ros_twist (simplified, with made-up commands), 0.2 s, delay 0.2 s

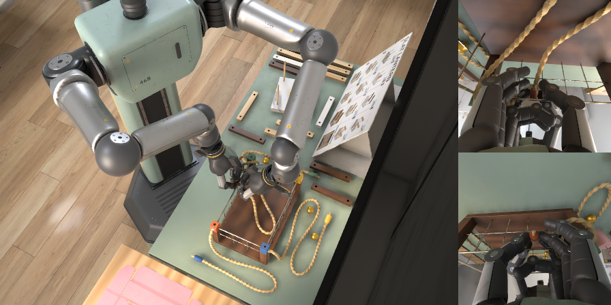R 418 44 96, 29 17 -94, -52 86 0, 11, tips 0 -15 145, 23 24 147, 0 13 148, -23 -21 97. L 450 63 88, -47 -28 -84, 50 -87 1, 14, tips 0 16 145, 23 -17 146, 0 -16 147, -23 22 98. Base. Camera 1058 -305 1442, -46 25 -85, 55 83 -6

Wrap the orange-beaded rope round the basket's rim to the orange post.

right_twist: {linear: {x: -0.026, y: -0.016, z: 0.018}, angular: {x: 0.00, y: 0.00, z: 0.00}}
right_gripper: {position: 0.000}
right_thumb: {thumb_x: 0.000, thumb_y: 0.000, thumb_z: 0.000}
right_index: {index_x: 0.000, index_y: 0.000, index_z: 0.000}
right_middle: {middle_x: 0.000, middle_y: 0.000, middle_z: 0.000}
right_ring: {ring_x: 0.000, ring_y: 0.000, ring_z: 0.000}
left_twist: {linear: {x: 0.019, y: 0.020, z: 0.031}, angular: {x: 0.00, y: 0.00, z: 0.00}}
left_gripper: {position: 0.015}
left_thumb: {thumb_x: 0.000, thumb_y: 0.000, thumb_z: 0.000}
left_index: {index_x: 0.000, index_y: 0.000, index_z: 0.000}
left_middle: {middle_x: 0.000, middle_y: 0.000, middle_z: 0.000}
left_ring: {ring_x: 0.000, ring_y: 0.000, ring_z: 0.000}
cmd_vel: {linear: {x: 0.000, y: 0.000}, angular: {z: 0.00}}
